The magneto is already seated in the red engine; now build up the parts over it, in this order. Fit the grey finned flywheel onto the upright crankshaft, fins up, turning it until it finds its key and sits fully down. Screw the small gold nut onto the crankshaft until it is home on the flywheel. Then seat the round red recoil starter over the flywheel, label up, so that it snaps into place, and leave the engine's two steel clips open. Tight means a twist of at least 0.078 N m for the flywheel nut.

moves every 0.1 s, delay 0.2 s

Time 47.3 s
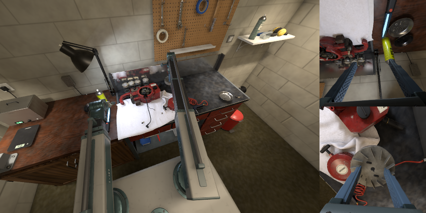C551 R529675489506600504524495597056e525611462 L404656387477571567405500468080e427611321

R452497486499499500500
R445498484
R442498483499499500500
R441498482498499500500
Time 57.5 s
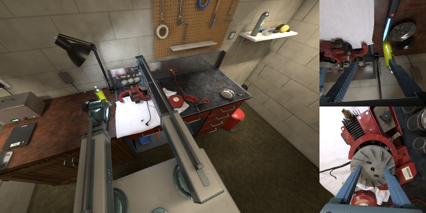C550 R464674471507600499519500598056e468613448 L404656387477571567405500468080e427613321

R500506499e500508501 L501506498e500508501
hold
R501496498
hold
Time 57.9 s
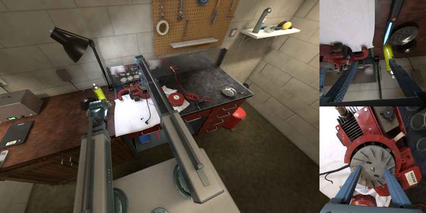C551 R464675471507600499519500598056e468611448 L404656387477571567405500468080e427611321

hold
hold
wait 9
R500500499 L500500499
R500503499e500506501 L500504499e500506502
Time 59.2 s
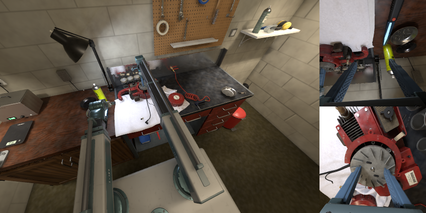C551 R464674471507600499519500598056e468611448 L404656387477571567405500468080e427611321

R500505499e500507501 L500506499e500507501
hold
R500502503500500500500 L500501503
R500502503
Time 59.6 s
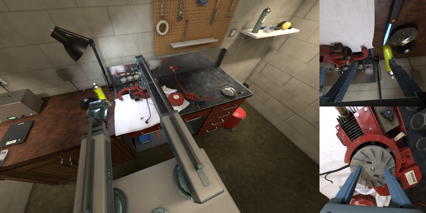C550 R464673472507600500519498598056e467612450 L404655388477570567405500468080e426612324

hold
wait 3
R500501503 L500500503
R500499503 L500498503
R500498502 L500497503
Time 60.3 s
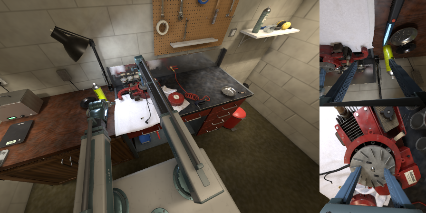C550 R464673472508600501519497598056e467612449 L404655388477570567405500468080e426612323

hold
hold
hold
R501499501500498500500
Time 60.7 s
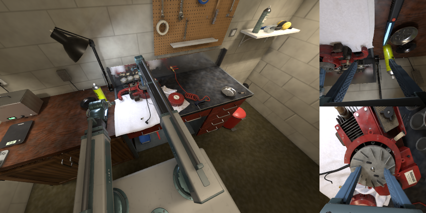C550 R464674471508600500519499598056e467612448 L404656387477571567405500468080e426612322

R501499501500496500500
R501499501501495501500 L501499499
R501499501501495501500
R501499501500495500500
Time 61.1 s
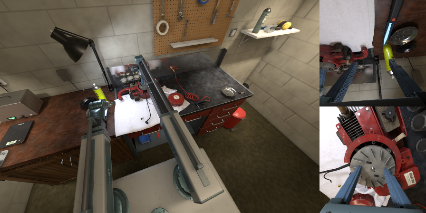C550 R464674471508600500515499599056e467612448 L404656387477571567405500468080e427612322

R501498500500496500500
hold
R501497500501499500500
hold
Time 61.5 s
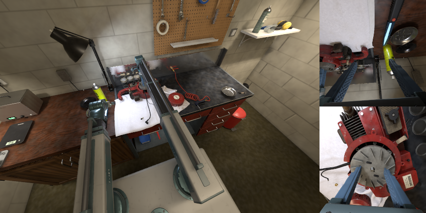C550 R464674471507600500509499600056e467612448 L404656387477571567405500468080e427612321

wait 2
R501498500 L500499499
R501500500 L500500499
R501501500 L501501499
R501501500 L501502499
